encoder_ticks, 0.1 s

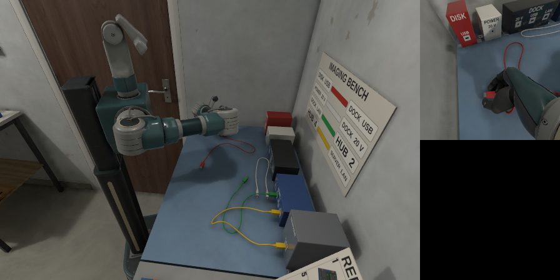R joints 85 -10 -109 91 -135 87 -1, 486 242 839, 37 53 -76, 60 -76 -23, 15, tips 15 26 124, 15 68 126, 7 43 74, -10 40 66, -21 39 59. Torso joints 638. Base. Camera 191 -744 1509, 17 79 -59, 98 -21 -1
3014,1933,810,3088,511,3041,2040,15,15,26,124,15,68,126,7,43,74,-10,40,66,-21,39,59,638,0,0,2048

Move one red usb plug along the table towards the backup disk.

3012,1935,809,3086,509,3030,2036,17,15,26,125,14,73,127,7,43,73,-10,40,66,-21,39,59,638,0,0,2048
